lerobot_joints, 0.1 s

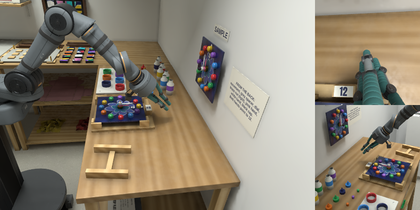R joints 25 -17 31 105 71 16 -125, 761 -75 78, 66 14 -74, 55 -76 34, 16. Torso joints 644. Camera 551 -884 591, 18 83 -52, 98 -17 6
{"j1.pos": 24.6, "j2.pos": -16.6, "j3.pos": 30.9, "j4.pos": 104.7, "j5.pos": 71.2, "j6.pos": 16.1, "j7.pos": -124.6, "grip.pos": 13, "t1.pos": 644.1}

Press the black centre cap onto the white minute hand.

{"j1.pos": 30.7, "j2.pos": -25.4, "j3.pos": 23.8, "j4.pos": 115.2, "j5.pos": 82.8, "j6.pos": 15.8, "j7.pos": -136.6, "grip.pos": 7, "t1.pos": 644.0}
